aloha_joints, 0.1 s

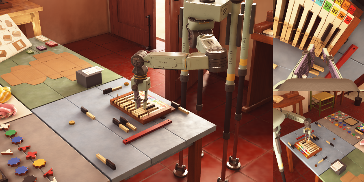R joints -40 94 95 125 90 84 -92, 589 -150 67, 0 0 -100, -13 99 0, 24. Torso joints 612. Base. Camera 2043 744 999, -76 -48 -45, -52 85 -3
[-0.695, 1.636, 1.654, 2.184, 1.562, 1.467, -1.614, 0.20, 0.612, 0.000, 0.000, 0.000]

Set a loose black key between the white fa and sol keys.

[-0.628, 1.635, 1.657, 2.038, 1.548, 1.466, -1.971, 0.20, 0.612, 0.000, 0.000, 0.000]
